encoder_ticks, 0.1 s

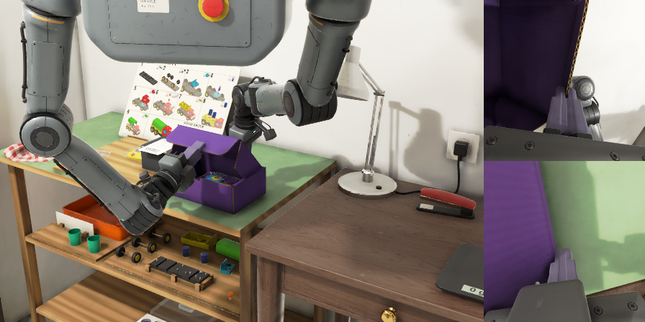R joints 26 -8 -29 55 -13 -68 -24, 558 12 79, 21 9 -97, 90 -41 16, 0. L joints 4 19 -70 59 70 40 -38, 414 102 169, 84 -40 37, -33 16 93, 2. Torso joints 592. Base. Camera -1016 -261 718, 91 16 -37, 17 -98 0
2346,1961,1719,2675,1902,1277,1776,0,2088,2259,1249,2725,2844,2507,1615,2,592,0,0,2048

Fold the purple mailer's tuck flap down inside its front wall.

2345,1959,1721,2674,1901,1277,1776,0,2070,2154,1380,2582,2858,2663,1676,20,593,0,0,2048
